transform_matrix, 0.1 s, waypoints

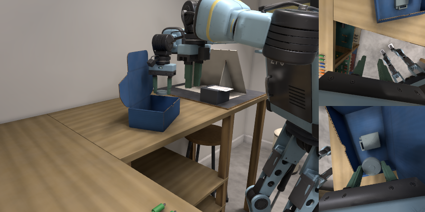R 530 -183 116, 1 0 -100, 90 -44 1, 52. L 462 100 207, 1 1 -100, -75 -66 -2, 34. Base. Camera 636 821 359, -9 -95 -30, -100 9 0
right matrix: 0.440 0.898 0.009 0.530 0.898 -0.440 -0.005 -0.183 0.000 0.010 -1.000 0.116; gripper: 0.052
left matrix: 0.659 -0.752 0.015 0.462 -0.752 -0.659 0.008 0.100 0.004 -0.016 -1.000 0.207; gripper: 0.034
base: 0.000 0.000 0.000

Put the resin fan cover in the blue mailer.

right matrix: 0.440 0.898 0.009 0.528 0.898 -0.440 -0.004 -0.184 0.000 0.010 -1.000 0.070; gripper: 0.036
left matrix: 0.659 -0.752 0.015 0.462 -0.752 -0.659 0.008 0.101 0.004 -0.016 -1.000 0.207
